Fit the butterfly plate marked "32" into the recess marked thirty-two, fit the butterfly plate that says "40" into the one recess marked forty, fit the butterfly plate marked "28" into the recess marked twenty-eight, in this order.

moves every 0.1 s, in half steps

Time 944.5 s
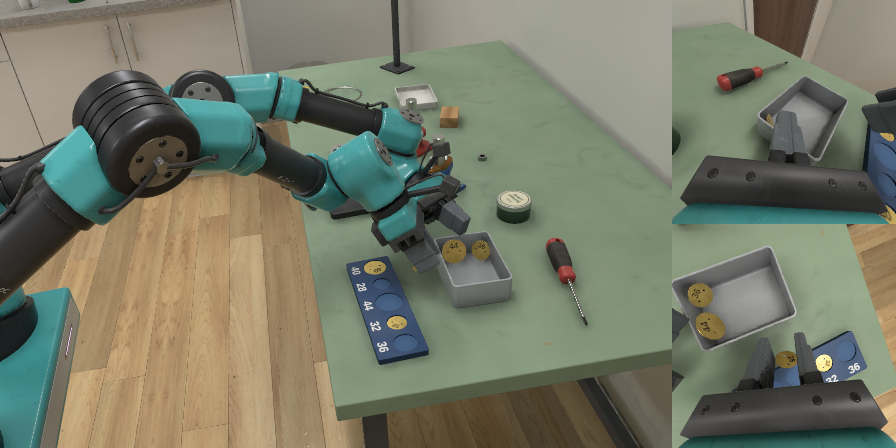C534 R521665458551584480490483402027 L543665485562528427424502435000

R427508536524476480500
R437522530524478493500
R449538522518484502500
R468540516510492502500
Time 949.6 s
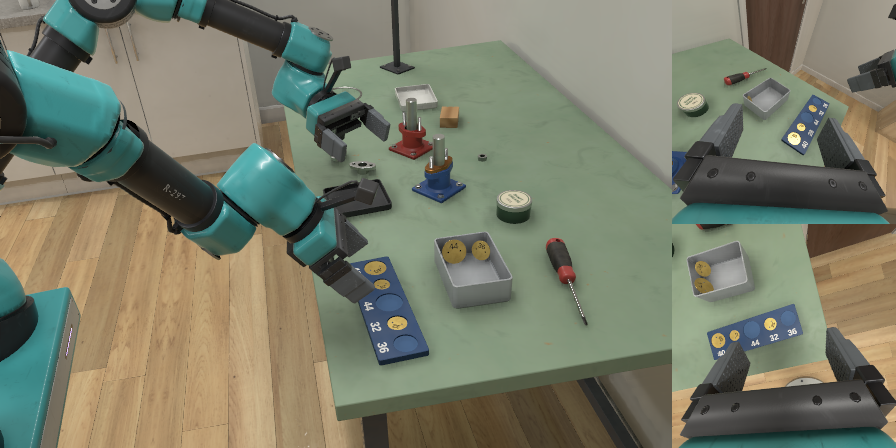C534 R495644428559581503505500400094 L500629503562530428424501435094

hold
R500500500 L500500500
hold
hold
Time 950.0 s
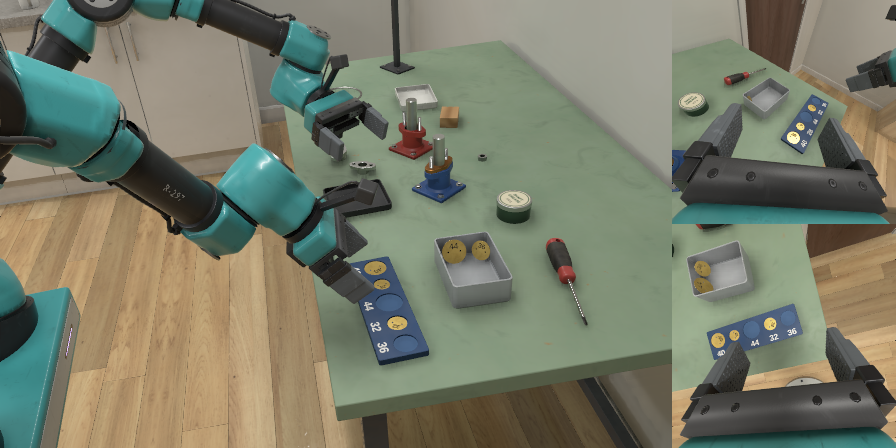C534 R495644428559581503505500400094 L500628504562530428424501435094

hold
hold
hold
hold
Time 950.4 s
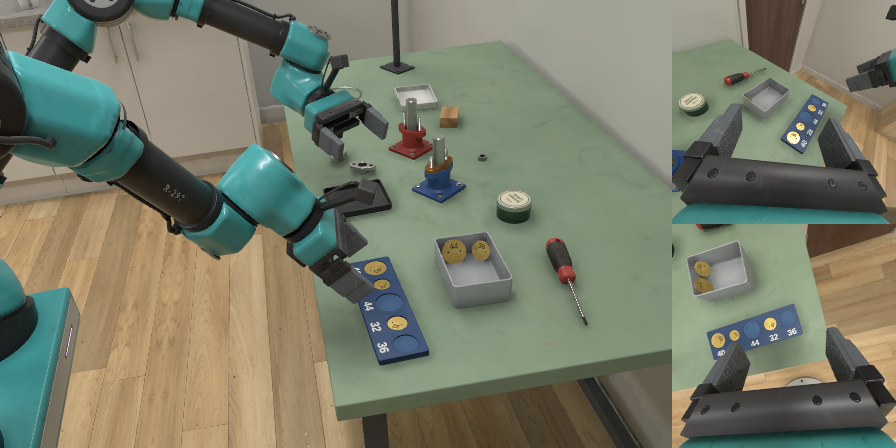C534 R495644428559581503505500400094 L500628504562530428424501435094

hold
hold
hold
hold
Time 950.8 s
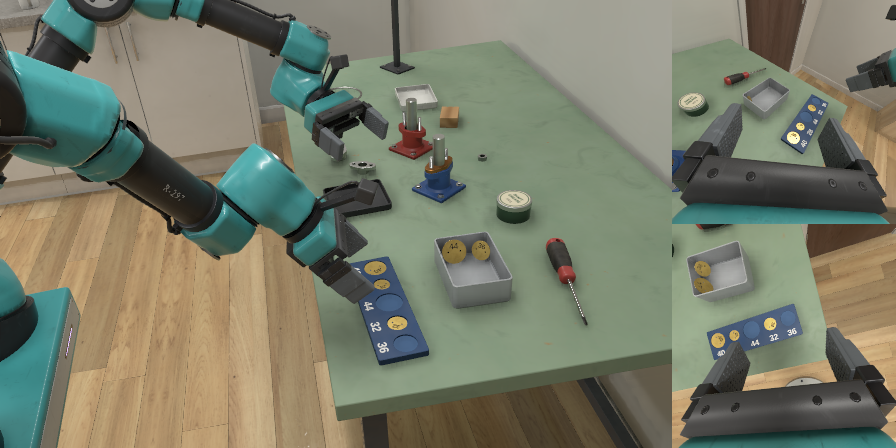C534 R495644428559581503505500400094 L500628504562530428424501435094

done
